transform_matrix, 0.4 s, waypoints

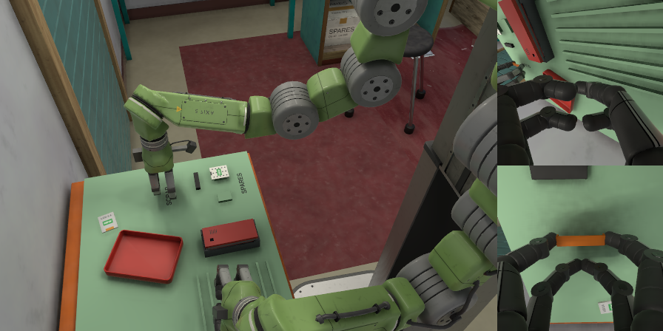R 537 -244 863, 3 0 -100, -4 100 0, 49, tips 18 -31 147, 18 33 146, -18 7 146, -18 -4 147. L 429 104 917, 22 -60 -77, 17 80 -58, 0, tips 0 0 147, 18 -11 108, -18 -11 109, -18 11 109. Base. Camera 434 463 1664, -11 -67 -73, -98 18 -2
right matrix: -0.999 -0.041 0.029 0.537 -0.041 0.999 0.003 -0.244 -0.029 0.001 -1.000 0.863; gripper: 0.049; thumb: 0.018 -0.031 0.147; index: 0.018 0.033 0.146; middle: -0.018 0.007 0.146; ring: -0.018 -0.004 0.147
left matrix: -0.959 0.174 0.224 0.429 0.004 0.799 -0.602 0.104 -0.284 -0.576 -0.767 0.917; gripper: 0.000; thumb: 0.000 0.000 0.147; index: 0.018 -0.011 0.108; middle: -0.018 -0.011 0.109; ring: -0.018 0.011 0.109
base: 0.000 0.000 0.000

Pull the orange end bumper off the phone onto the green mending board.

right matrix: -0.999 -0.041 0.028 0.535 -0.041 0.999 0.003 -0.246 -0.028 0.001 -1.000 0.849; gripper: 0.034; thumb: 0.019 -0.025 0.146; index: 0.018 0.024 0.145; middle: -0.018 -0.002 0.143; ring: -0.018 0.005 0.143
left matrix: -0.959 0.174 0.224 0.429 0.004 0.799 -0.601 0.104 -0.284 -0.576 -0.767 0.917; thumb: 0.001 0.000 0.147; ring: -0.018 0.011 0.108
